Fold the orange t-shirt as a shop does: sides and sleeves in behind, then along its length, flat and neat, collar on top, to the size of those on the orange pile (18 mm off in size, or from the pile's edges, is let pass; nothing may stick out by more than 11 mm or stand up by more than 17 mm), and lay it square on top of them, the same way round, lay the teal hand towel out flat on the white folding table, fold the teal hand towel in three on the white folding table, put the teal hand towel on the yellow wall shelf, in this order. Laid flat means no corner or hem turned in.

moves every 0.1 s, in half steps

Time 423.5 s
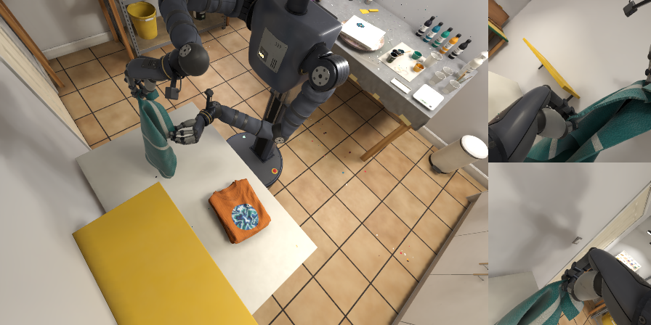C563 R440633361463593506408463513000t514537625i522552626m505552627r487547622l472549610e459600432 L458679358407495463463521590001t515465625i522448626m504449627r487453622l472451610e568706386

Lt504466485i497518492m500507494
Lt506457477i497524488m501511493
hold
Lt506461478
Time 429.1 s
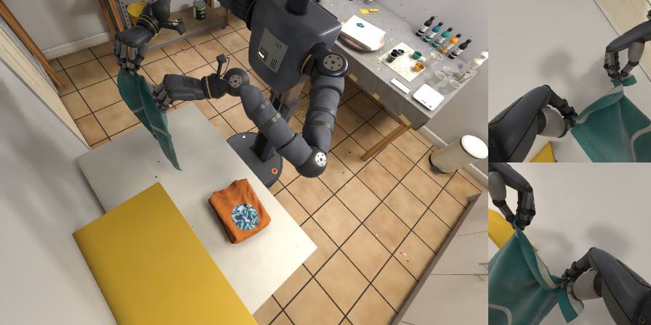C563 R428638388475577441470436430000t517538625i522554627m505551627r487547622l472549610e443614514 L458633355438578493578562509000t512458624i522449626m506447626r487453622l472451610e568642317

hold
R501502498501500498500 L500496500
R503504497504498498500 L498494499
R505508494510494498500 L498488499
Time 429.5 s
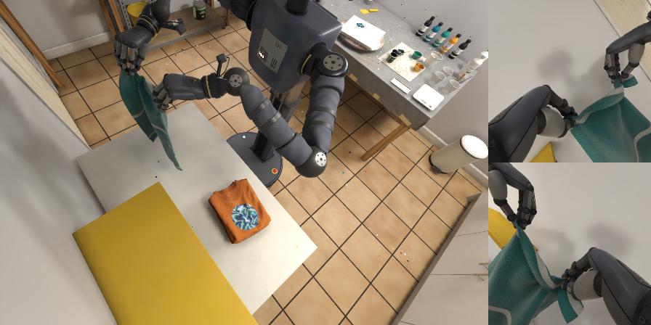C563 R429639387476578442470437428000t517538625i522554627m505551627r487547622l472549610e443613513 L458632355438578493578562509000t512458624i522449626m506447626r487453622l472451610e568642317

R509512489517492496500 L498482499
R511516483521490494500 L496478499
R512520482524490493500 L494476498
R512520482525488492500 L494474498
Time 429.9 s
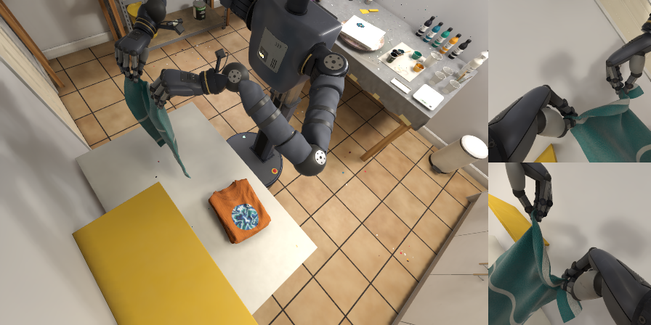C563 R431642385482585451472447420000t517538625i522554627m505551626r487547622l472549610e443604507 L457629355438579493578562509000t512458624i522449626m506447626r487453622l472451610e566639318

R511520483525488492500 L494474498
R510516485521490494500e503466461 L496476499
R510514488518492494500 L497478500
R508512491514494496500 L497484500
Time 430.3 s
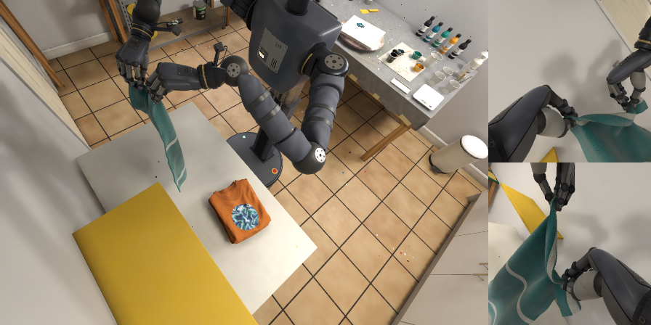C563 R433647381491594466477465409000t517538625i522554627m505550626r487547622l472549610e444596499 L456623355438578493578562509000t512458624i522449626m506447626r487453622l472451610e564636318

R505508494510496498500 L498490499
R503504497504498498500
R503500500 L500498500
hold
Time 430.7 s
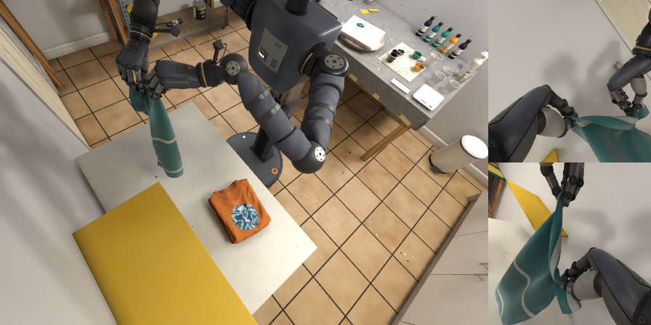C563 R434648381493595470478469407000t517538625i522554627m505550626r487547622l472549610e444595497 L456622354438578493578562509000t512458624i522449626m506447626r487453622l472451610e564635318

hold
hold
R502500501t503539479i496474488m500488493r500501500l500501500
R503500503t501523489i498488495m499500497r499509501l498507501
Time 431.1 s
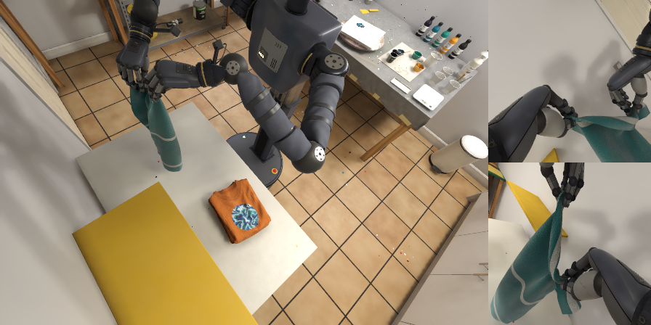C563 R434648381493595470478469408000t517538625i522554627m506550626r487547622l472549610e444595497 L456622355438578493578562509000t512458624i522449626m506447626r487453622l472451610e564635318

Rt498496498i499510499m498515500r499519501l498519501
Rt497478500i499523499m498525500r500528500l500526500
Rt498475500i499523498m499523499
Rm500514499r501512499
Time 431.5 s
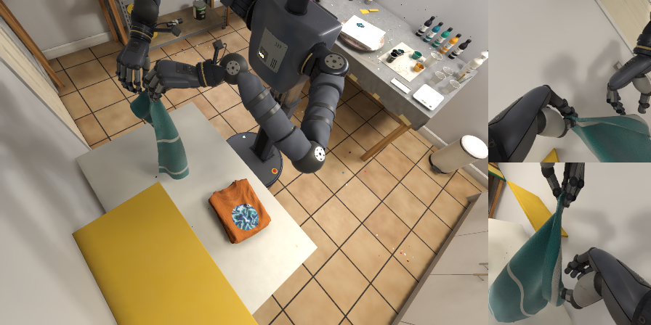C563 R434648381493595470478469408037t515521625i521573626m504573626r487574622l471574610e444595497 L456622355438578493578562509000t512458624i522449626m506447626r487453622l472451610e564635318

Rt500494500i500505500l501506499
Rm500501500l501504499
Rt500501500i500499500r500501500
hold
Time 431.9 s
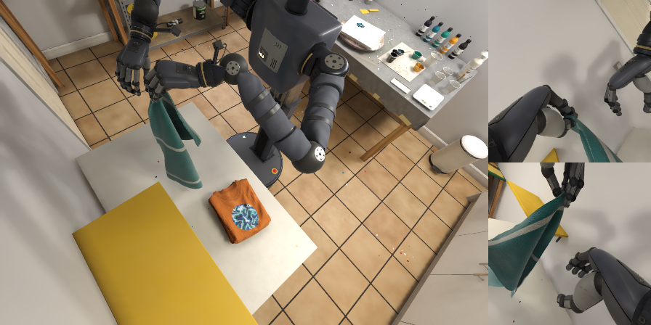C563 R434648381493595470478469408048t515515624i521578625m504578625r487578622l472580609e444595497 L456622354438578493578562509000t512458624i522449626m506447626r487453622l472451610e564635318

hold
hold
hold
hold
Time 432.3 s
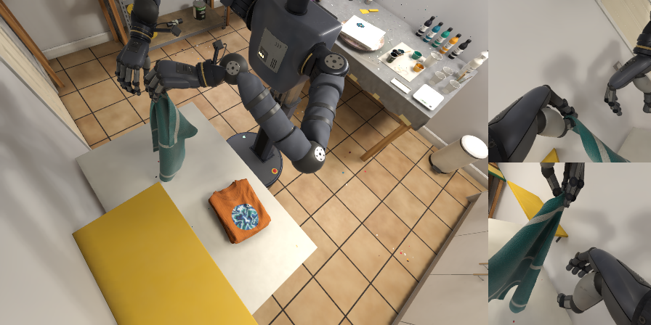C563 R434648381493595470478469408047t515516624i521578625m504578625r487578622l472580609e444595497 L456622355438578493578562509000t512458624i522449626m506447626r487453622l472451610e564635318

hold
R496500507
R493500518497498500500
R486502533494496501500
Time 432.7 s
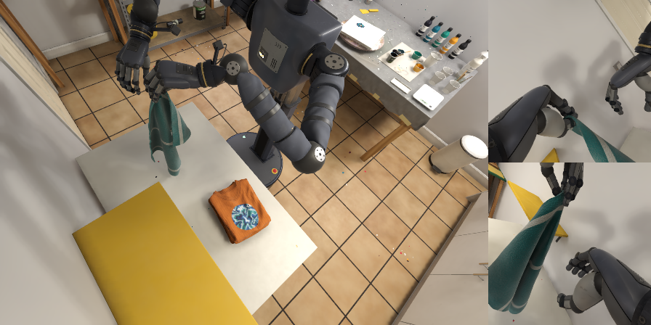C563 R434648383493595469479468408047t515516624i521578625m504578625r487578622l472580609e444596499 L456622354438578493578562509000t512458624i522449626m506447626r487453622l472451610e564635318

R483504546494496501500
R483506549492496501500
R490508544488496498500
R499512533483504489500
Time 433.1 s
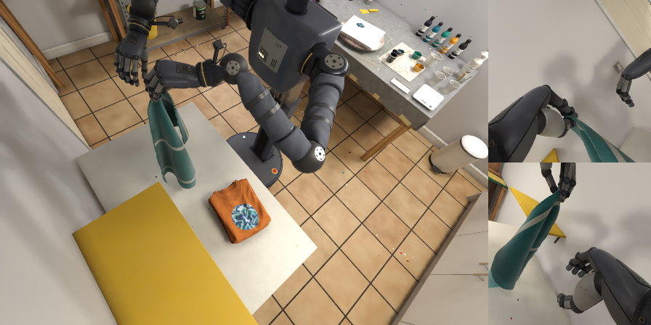C563 R431649392494592462482462409047t515516624i521578625m504578625r487578622l472580609e445603511 L456622355438578493578562509000t512458624i522449626m506447626r487453622l472451610e564635318

R505518525482510480500e504544542
R506524521481514476500
R508528519479516475500
R509530518478514477500
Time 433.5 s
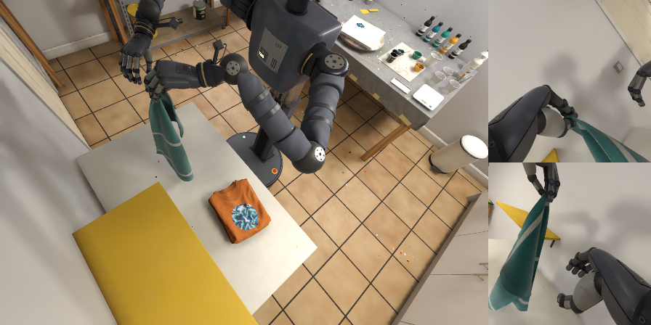C563 R432654396504586449466453418047t515516624i521578625m504578625r487578622l472580609e446613520 L456622354438578493578562509000t512458624i522449626m506447626r487453622l472451610e564635318

R509532518479514478500
R510534516479514478500
R509534515479514478500
R507532514482512480500
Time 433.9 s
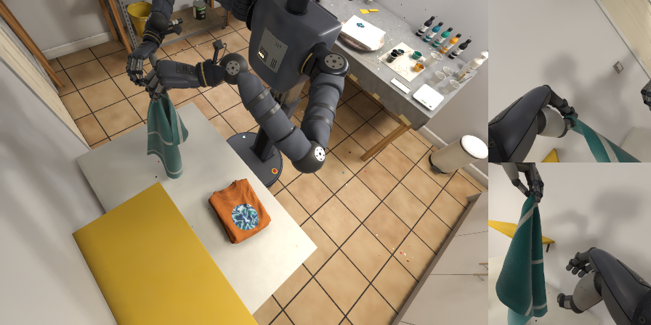C563 R434660399511575435450448431047t515516624i521578625m504578625r487578622l472580609e448627526 L456622355438578493578562509000t512458624i522449626m506447626r487453622l472451610e564635318

R508530512484512482500
R508528512484512482500
R507528511482512480500
R508526509482512480500
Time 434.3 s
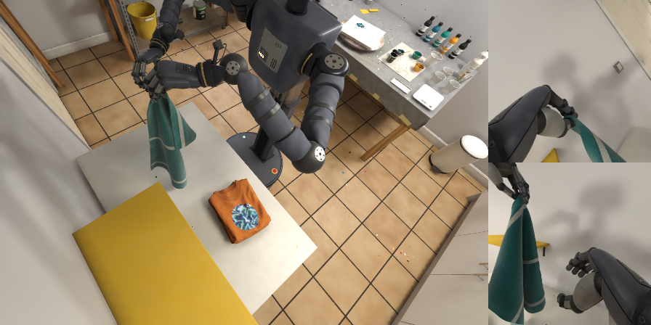C563 R436666401515565425437448442047t515516624i521578625m504578625r487578622l472580609e452640531 L456622355438578493578562509000t512458624i522449626m506447626r487453622l472451610e564635318

R511528509482512480500
R511528509481512479500
R512528507479514478500
R513528506479514478500e539576506
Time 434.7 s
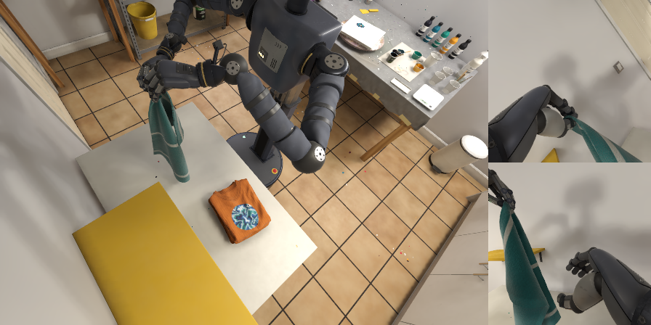C563 R439671403516551415425451456047t515516624i521578625m504578625r487578622l472580609e459654533 L456622355438578493578562509000t512458624i522449626m506447626r487453622l472451610e564635318

R515530504479514478500e546578504
R516530503479516478500e555584499
R517530501478516477500e565588494
R518528500478514477500e571588489
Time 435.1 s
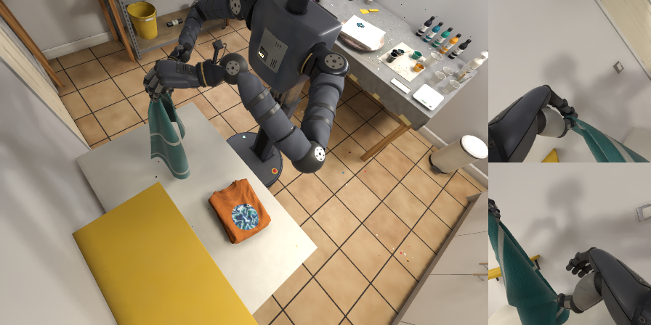C563 R442677403513534407413459473047t515516624i521578625m504578625r487578622l472580609e470672533 L456622355438578493578562509000t512458624i522449626m506447626r487453622l472451610e564635318

R520528498479514478500e578586484
R521528496481516476500
R518526497479514478500
R517522496482512480500
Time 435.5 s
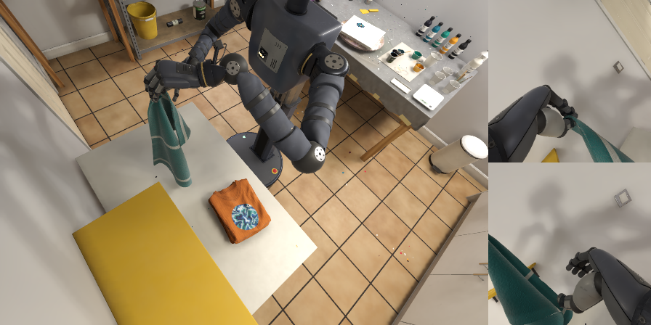C563 R445682403507517402405472488047t515516624i521578625m504578625r487578622l472580609e488689528 L456622355438578493578562509000t512458624i522449626m506447626r487453622l472451610e564635318

R514518496487510484500
R510512498490506490500
R507508498494504495500
R501502498
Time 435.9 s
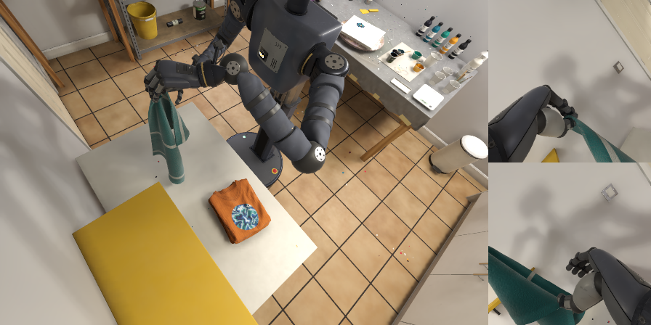C563 R448685402503508400402479496047t515516624i521578625m504578625r487578622l472580609e500697524 L456622355438578493578562509000t512458624i522449626m506447626r487453622l472451610e564635318

hold
hold
hold
hold
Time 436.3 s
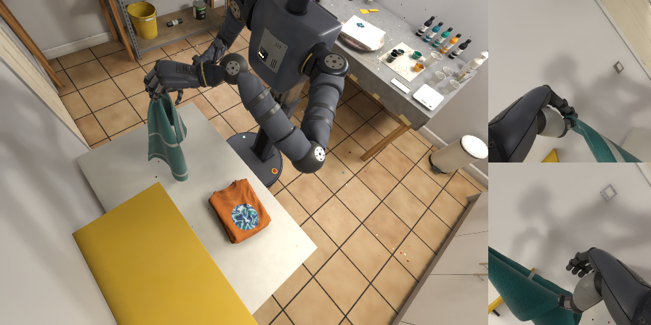C563 R447685402502508400402479496047t515516624i521578625m504578625r487578622l472580609e500697523 L456622355438578493578562509000t512458624i522449626m506447626r487453622l472451610e564635318

hold
hold
hold
hold
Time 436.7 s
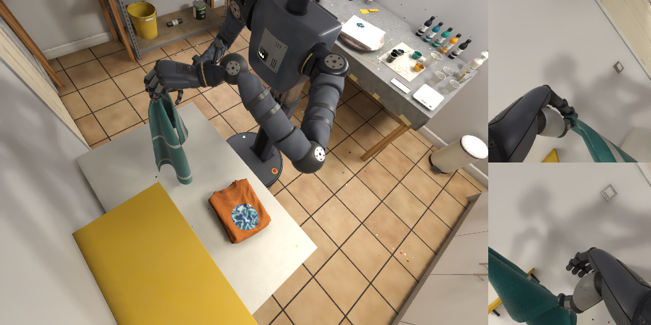C563 R447685402502508400402479496047t515516624i521578625m504578625r487578622l472580609e500697524 L456622355438578493578562509000t512458624i522449626m506447626r487453622l472451610e564635318

hold
hold
hold
hold
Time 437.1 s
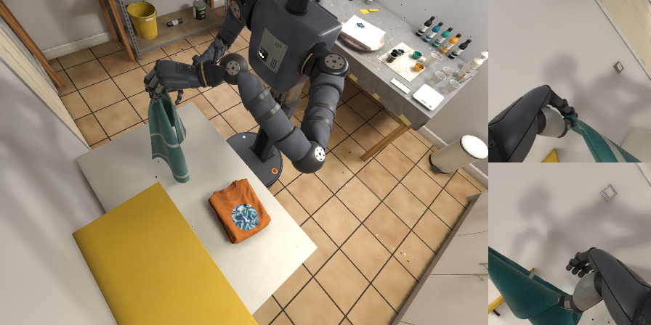C563 R447685402502508400402479496047t515516624i521578625m504578625r487578622l472580609e500697523 L456622355438578493578562509000t512458624i522449626m506447626r487453622l472451610e564635318

hold
hold
hold
R503500500 L500500500501498498500
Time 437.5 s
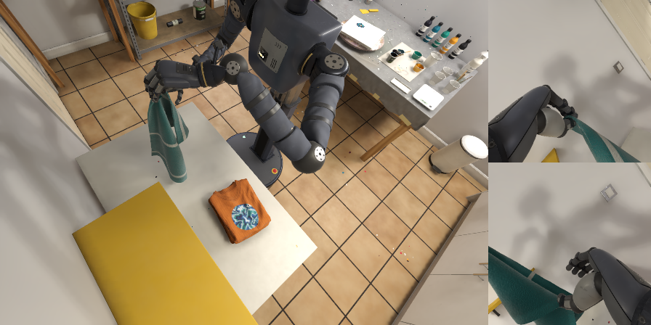C563 R447685402502508400402479496047t515516624i521578625m504578625r487578622l472580609e500697523 L456622355438578493578562509000t512458624i522449626m506447626r487453622l472451610e564635318

R506500499 L501500498501494498500
R510500498500504500500 L503498500500486497500
R514500499500506500500 L504500498501480496500
R518500497500506500500 L503500497504476495500
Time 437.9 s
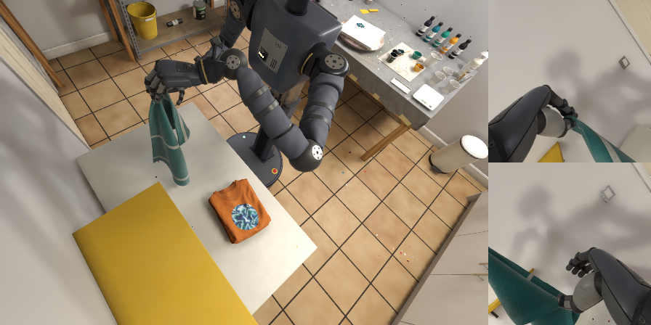C563 R449685401500508400402479498047t515516624i521578625m504578625r487578622l472580609e502698523 L456622354441580488578560517000t512458624i522449626m506447626r487453622l472451610e561634319

R519498495500506500500 L504500495504472495500
R521498494500508500500 L504498495502470494500e467478512
R518500494500508500500 L504500495502470494500
R518500494500506500500 L503500497502472494500
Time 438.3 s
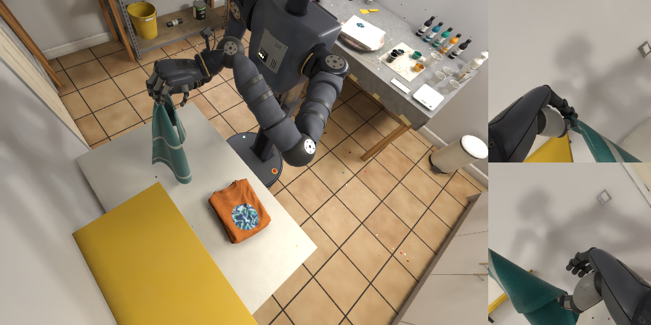C563 R453685400495509401402479504047t515516624i521578625m504578625r487578622l472580609e507701520 L457622352448582478574557535000t512458624i522449626m506447626r487453622l472451610e554631321

R521500494500506500500 L501500496502472494500
R519500492500508500500 L502500494502470494500
R518500491500508500500 L504500495504470493500
R519500490500508500500e530504483 L501500496502470494500
